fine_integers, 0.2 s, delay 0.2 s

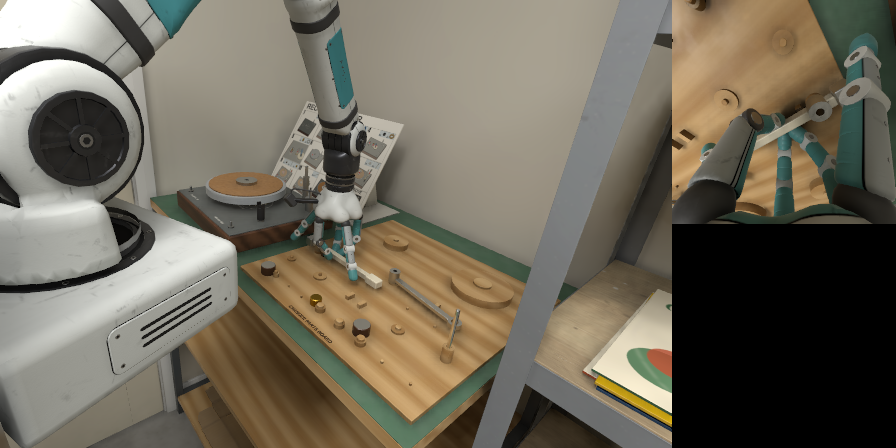R 573 3 29, 0 0 -100, 94 -34 0, 9, tips 0 -12 146, 100 -33 140, 7 11 146, -7 11 146, -98 -32 141. Base. Camera -91 -349 436, 81 43 -41, 50 -86 8
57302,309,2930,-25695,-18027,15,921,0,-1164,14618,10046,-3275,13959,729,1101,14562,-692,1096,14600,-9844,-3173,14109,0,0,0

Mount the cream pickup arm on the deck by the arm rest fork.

57348,421,5563,-25812,-17859,29,0,0,404,13636,9974,-3246,14045,5,-29,13784,1,-112,13791,-10064,-3222,13970,1,-2,0
